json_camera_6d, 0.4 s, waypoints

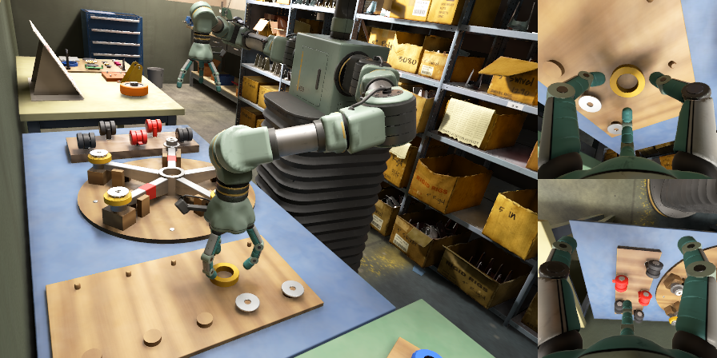R -260 -357 1400, -12 90 42, 10 43 -89, 142, tips 0 -82 147, 71 41 147, -71 41 147. L -86 163 743, -12 90 42, -51 -42 75, 70, tips 0 43 147, 37 -22 146, -37 -22 146. Base. Camera 523, 12 -90 -42
{"right": {"position": [-0.260, -0.357, 1.400], "rotation": [0.987, 0.066, 0.145, 0.102, 0.435, -0.895], "gripper": 0.142, "thumb": [0.000, -0.082, 0.147], "index": [0.071, 0.041, 0.147], "middle": [-0.071, 0.041, 0.147]}, "left": {"position": [-0.086, 0.163, 0.743], "rotation": [-0.852, 0.122, -0.509, -0.509, -0.421, 0.750], "gripper": 0.070, "thumb": [0.000, 0.043, 0.147], "index": [0.037, -0.022, 0.146], "middle": [-0.037, -0.022, 0.146]}, "base": [0.000, 0.000, 0.000]}

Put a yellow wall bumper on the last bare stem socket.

{"right": {"position": [-0.260, -0.357, 1.400], "rotation": [0.987, 0.066, 0.145, 0.102, 0.434, -0.895], "gripper": 0.142, "thumb": [0.000, -0.082, 0.147], "index": [0.071, 0.041, 0.147], "middle": [-0.071, 0.041, 0.147]}, "left": {"position": [-0.089, 0.186, 0.754], "rotation": [-0.852, 0.123, -0.509, -0.509, -0.422, 0.750], "gripper": 0.056, "thumb": [0.000, 0.035, 0.147], "index": [0.031, -0.018, 0.146], "middle": [-0.031, -0.017, 0.147]}, "base": [0.000, 0.000, 0.000]}
